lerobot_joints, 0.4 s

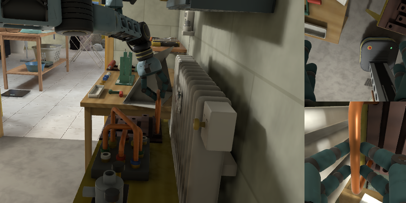R joints 89 -8 -106 43 -100 71 73, 632 17 836, 36 -11 -93, -89 27 -37, 9, tips 19 -13 130, 19 12 131, -19 13 130, -19 -13 130. L joints 122 49 -108 84 -71 99 -57, 513 289 1038, 0 0 -100, 0 -100 0, 112, tips 19 66 131, 19 -66 131, -19 -66 131, -19 66 131. Torso joints 619. Base. Camera 312 -932 1119, 29 91 -30, 96 -28 6
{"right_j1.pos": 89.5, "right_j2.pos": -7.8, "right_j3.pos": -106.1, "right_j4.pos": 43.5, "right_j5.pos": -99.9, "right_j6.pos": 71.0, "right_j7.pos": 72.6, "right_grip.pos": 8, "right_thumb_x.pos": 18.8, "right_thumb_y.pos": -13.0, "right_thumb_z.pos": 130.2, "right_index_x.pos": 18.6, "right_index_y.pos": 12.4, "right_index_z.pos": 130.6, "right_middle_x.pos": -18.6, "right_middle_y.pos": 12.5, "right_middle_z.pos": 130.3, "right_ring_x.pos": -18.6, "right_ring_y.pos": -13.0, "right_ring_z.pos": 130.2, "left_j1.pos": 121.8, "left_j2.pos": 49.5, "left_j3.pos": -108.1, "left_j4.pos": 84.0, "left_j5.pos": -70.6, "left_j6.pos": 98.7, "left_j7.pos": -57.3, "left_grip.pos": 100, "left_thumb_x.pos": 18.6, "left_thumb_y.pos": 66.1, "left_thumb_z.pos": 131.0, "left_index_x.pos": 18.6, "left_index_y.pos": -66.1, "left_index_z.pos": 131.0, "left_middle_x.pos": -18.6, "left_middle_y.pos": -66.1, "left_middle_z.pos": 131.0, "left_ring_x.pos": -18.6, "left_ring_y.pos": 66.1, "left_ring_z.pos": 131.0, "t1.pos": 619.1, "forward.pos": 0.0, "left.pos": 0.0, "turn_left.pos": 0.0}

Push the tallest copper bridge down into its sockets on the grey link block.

{"right_j1.pos": 91.9, "right_j2.pos": -6.9, "right_j3.pos": -105.0, "right_j4.pos": 45.2, "right_j5.pos": -99.1, "right_j6.pos": 73.0, "right_j7.pos": 72.4, "right_grip.pos": 0, "right_thumb_x.pos": 18.8, "right_thumb_y.pos": -2.5, "right_thumb_z.pos": 126.0, "right_index_x.pos": 18.6, "right_index_y.pos": -4.8, "right_index_z.pos": 122.5, "right_middle_x.pos": -18.6, "right_middle_y.pos": -3.7, "right_middle_z.pos": 123.2, "right_ring_x.pos": -18.6, "right_ring_y.pos": 3.5, "right_ring_z.pos": 123.1, "left_j1.pos": 121.8, "left_j2.pos": 49.5, "left_j3.pos": -108.1, "left_j4.pos": 84.0, "left_j5.pos": -70.6, "left_j6.pos": 98.7, "left_j7.pos": -57.2, "left_grip.pos": 100, "left_thumb_x.pos": 18.6, "left_thumb_y.pos": 66.1, "left_thumb_z.pos": 131.0, "left_index_x.pos": 18.6, "left_index_y.pos": -66.1, "left_index_z.pos": 131.0, "left_middle_x.pos": -18.6, "left_middle_y.pos": -66.1, "left_middle_z.pos": 131.0, "left_ring_x.pos": -18.6, "left_ring_y.pos": 66.1, "left_ring_z.pos": 131.0, "t1.pos": 619.2, "forward.pos": 0.0, "left.pos": 0.0, "turn_left.pos": 0.0}
